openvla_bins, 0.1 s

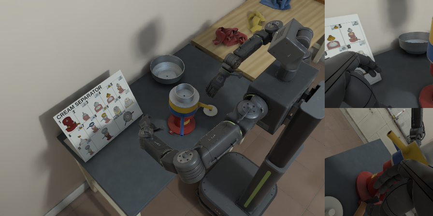R 278 -76 1534, -24 62 75, -56 54 -63, 27, tips 13 19 104, 18 59 105, 3 59 105, -10 60 102, -23 61 92. L -46 77 1414, 39 11 91, 58 74 -34, 64, tips 13 -1 104, 19 -78 105, 5 -78 105, -8 -34 56, -18 -32 50. Base. Camera 2117, 0 -60 -80

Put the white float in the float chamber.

129 137 139 130 127 126 86 128 128 128 128 128 128 128 128 128 128 128 128 128 128 128 128 128 128 128 128 128 203 128 128 128 128 128 128 128 128 128 128 128 128 128 128 128 128 128 128
